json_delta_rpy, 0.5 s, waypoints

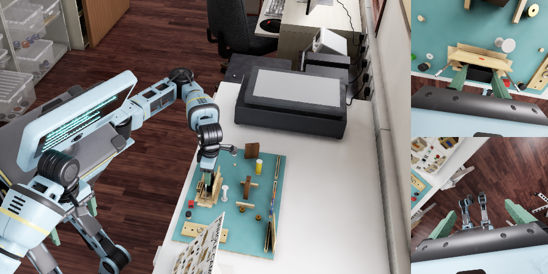R 340 -133 333, 0 0 -100, 0 -100 0, 110. L 352 428 77, 0 0 -100, 43 -90 0, 51. Base. Camera 1047 -508 1257, -46 61 -65, 79 62 1

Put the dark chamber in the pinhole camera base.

{"right": {"position": {"x": 0.0, "y": 0.0, "z": 0.1}}, "left": {"grip": 0.60}}
